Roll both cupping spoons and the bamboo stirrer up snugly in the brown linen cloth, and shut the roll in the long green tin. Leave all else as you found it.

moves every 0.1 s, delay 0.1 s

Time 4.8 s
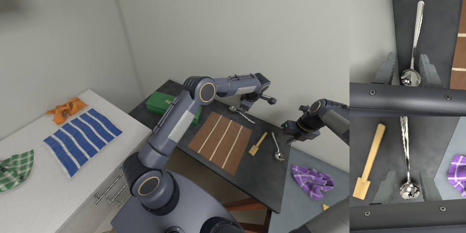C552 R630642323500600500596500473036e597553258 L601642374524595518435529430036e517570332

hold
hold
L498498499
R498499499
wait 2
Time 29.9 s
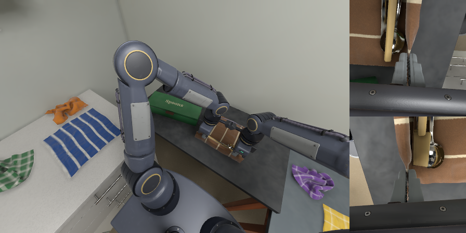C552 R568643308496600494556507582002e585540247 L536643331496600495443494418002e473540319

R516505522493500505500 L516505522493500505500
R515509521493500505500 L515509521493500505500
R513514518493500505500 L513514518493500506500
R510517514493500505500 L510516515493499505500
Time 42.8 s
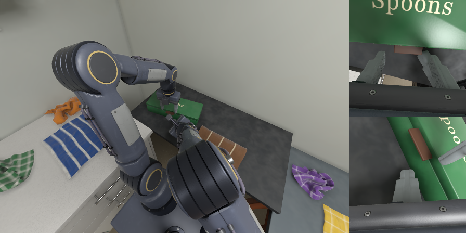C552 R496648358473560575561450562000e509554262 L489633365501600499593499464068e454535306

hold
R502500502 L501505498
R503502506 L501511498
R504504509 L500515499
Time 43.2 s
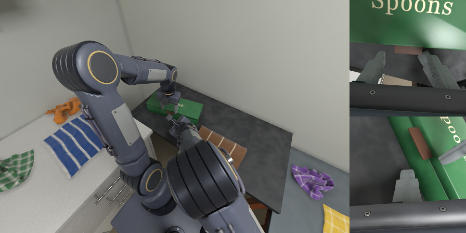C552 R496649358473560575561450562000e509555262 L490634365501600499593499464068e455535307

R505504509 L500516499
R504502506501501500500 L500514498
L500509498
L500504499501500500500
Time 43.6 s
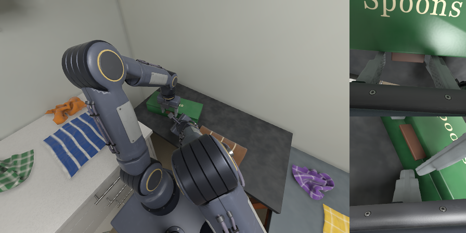C552 R498651362474560575561450561000e510557265 L489641364501600499593499464068e456536310

R500499499
hold
L501499498500500500460
L500499498500500500460
L500499499500500500460
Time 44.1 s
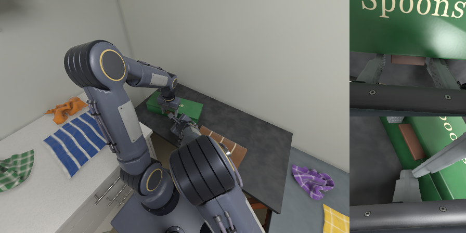C552 R498651362474560576561449561000e510557266 L489642364501600500593499464068e457537311

hold
L500499499500500500460
L500499499500500500490
L500499499500500500490
R500500499 L500499499500500500490
R501501500
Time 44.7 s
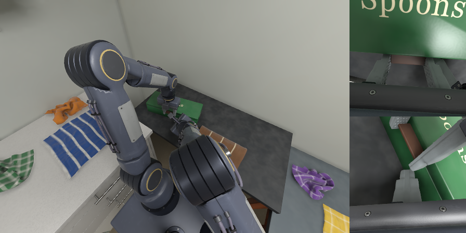C552 R498651362474560576561449561000e509557266 L489642364501600500593499464050e457537311

R502502502
R502502503 L501498498
R502503503 L501496498499500501500
R502503504 L501494498498500501500
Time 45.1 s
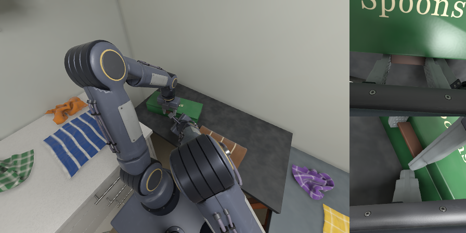C552 R498651363474560576561449561000e510558267 L489642365501600500593499464050e457537311

R502503503 L500492497497501501500
L500491496496501501500
R501501498 L500491497496501502500
R500500495 L501492498496501502500
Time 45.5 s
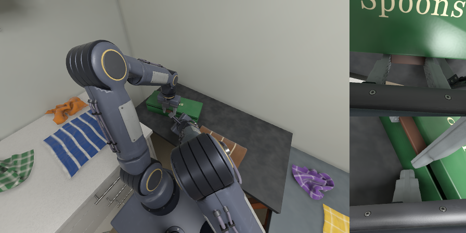C552 R498652364474560576561449561000e510558268 L489640365499600496593499465050e457537312

R499499494 L501492498497501502500
R498498494 L501493499498500501500
hold
R499499497 L500498499500500500500
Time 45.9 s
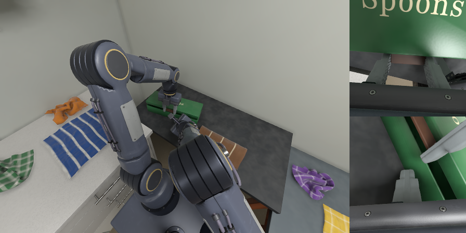C552 R498652362474560576561449561000e509558266 L490638365497600491593499464050e458537312

R500499498
hold
R501498498 L500498499501500500508
R503495493 L501493500
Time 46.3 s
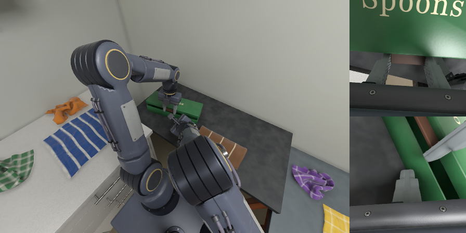C552 R498652362474560576561449561000e509558266 L490637365497599490593499464050e458537313

R507491487499500500540 L502487501
R515485478497500499540 L503479505502500499500
R525481470494500498540 L504474509503500499500
R532480468490500497540 L506473512504500498500
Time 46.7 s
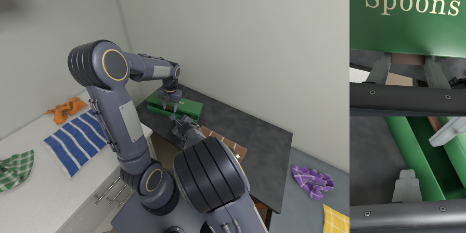C552 R501648357474562574561450562006e513552262 L490632366497600491593499464051e458537311

R538483469487500497540 L507475513506500498500
R542485471486501496540 L507477516507500497500
R541489475487501496539e594490494 L507480516507500497500
R541491476487500496500e580499491 L507482517508500497500
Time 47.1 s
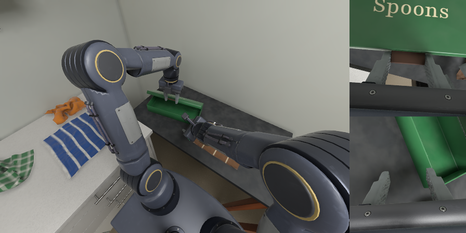C552 R517641344478575563559459569064e545538258 L493622373500600499593499464051e457536309

R547495472484500495500 L509482521510501496500
R554497468482500495500 L511482526511500495500
R557499467482501495500 L513485529511500495500
R560500467481501494500 L514488531511500496500
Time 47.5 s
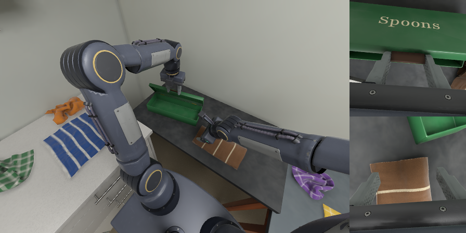C552 R537638333485588545557471577088e575539252 L496614383506599513593499464051e456536309

R559504469481501494500 L513493530509500497500
R560508469480501494500 L512496530507500497500
R558511472481501494500 L510499526505500498500
R553511475483501495500 L509502522
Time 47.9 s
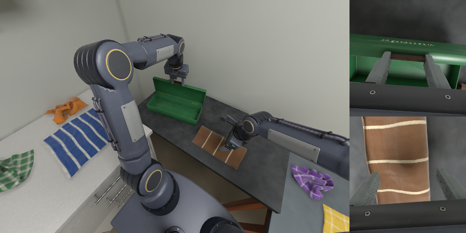C552 R562640320493598519556488582088e587540246 L502611396510596525593500464051e460537314

R538508482488501496500 L506502514
R523505489493501497500 L504503508
R509502494 L501502503
R503500497 L500501500
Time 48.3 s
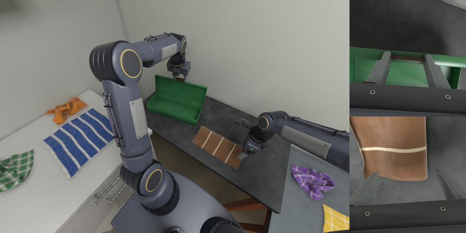C552 R578644312499600501556500583088e590543246 L504612404511596527593500464051e463540319

hold
hold
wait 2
R500500500
R499500500
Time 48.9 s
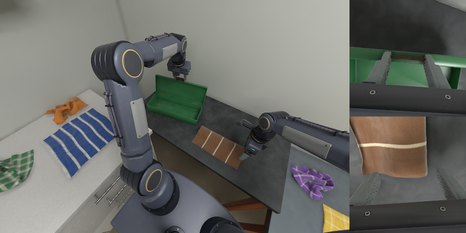C552 R580644312500600500557500582088e591543246 L505612405511596528593500464051e464540319

hold
hold
L500498499
hold
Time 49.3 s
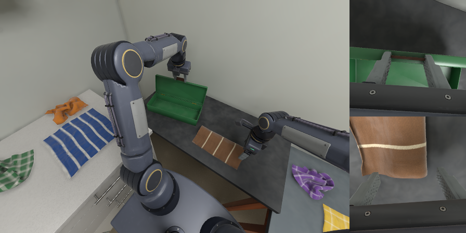C552 R580644312500600500557500582088e591543247 L505612405511596527593500464051e464540319

hold
R500499499
L500499498501500499517
hold
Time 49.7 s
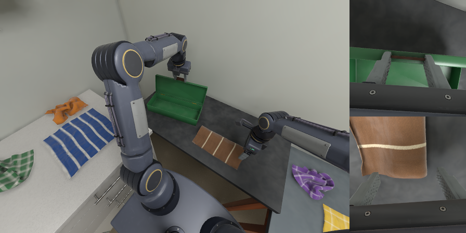C552 R580644312500600500557500582088e591543246 L505612405511596527593500464051e464540320

L500499498500500500500
hold
hold
hold
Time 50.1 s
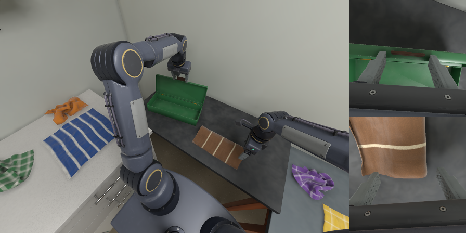C552 R580644312500600500557500582088e591543247 L505612404511595528593500464068e464540319

hold
L498499495
L495498488500500500520
L495496478500503501500
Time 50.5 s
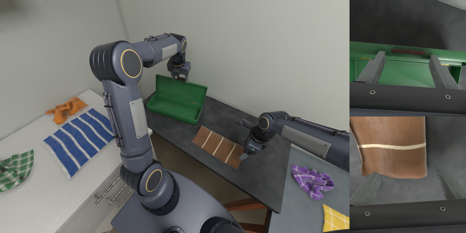C552 R580644312500600500557500582088e591543246 L504612403511595528593500464068e463540319

L497496468499508502500
L505500462499516505500
L515506459498525508500
L523511458498531510500
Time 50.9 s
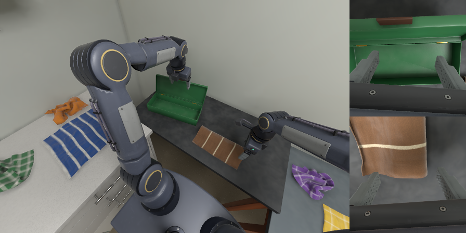C552 R580644312500600500557500582088e591543247 L505612390510596525585504447088e459536311

L524516460498534510500
L525520460497536509500
L523521461496535508500
L523523461496535508500
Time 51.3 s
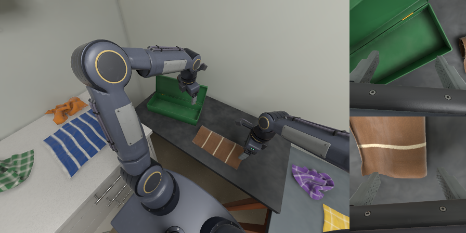C552 R580644312500600500557500582088e591543247 L516619373507598516547511412088e459536310

L523524462496535507500
L523526463496536506500
L523528464496536505500
L521529466496535504500
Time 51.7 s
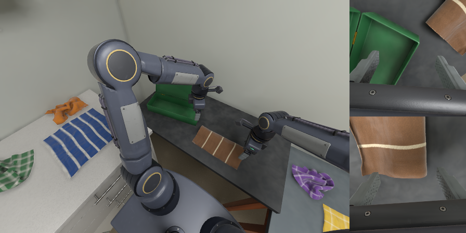C552 R580644312500600500557500582088e591543247 L526631357503600507493508401088e464537314

L519528468495533503500
L516523474496527502500
L511516482497519502500
L506509489498511501500
